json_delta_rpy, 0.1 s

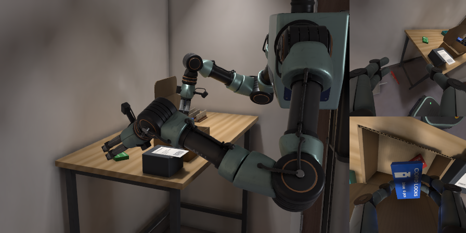R 448 -374 144, 17 2 -99, -8 100 1, 50, tips 0 -34 145, 12 34 146, -12 34 146. L 520 205 210, 55 -67 -51, -68 -71 19, 78, tips 0 48 146, 12 -47 147, -12 -47 147. Base. Camera 211 1190 537, 17 -96 -24, -99 -17 -1

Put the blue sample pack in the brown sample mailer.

{"right": {"position": {"x": 4.1, "y": 5.9, "z": -4.1}, "rotation": {"roll": -0.1, "pitch": 0.1, "yaw": 2.9}, "grip": 0.28}, "left": {"position": {"x": 0.3, "y": 0.4, "z": -0.3}}}
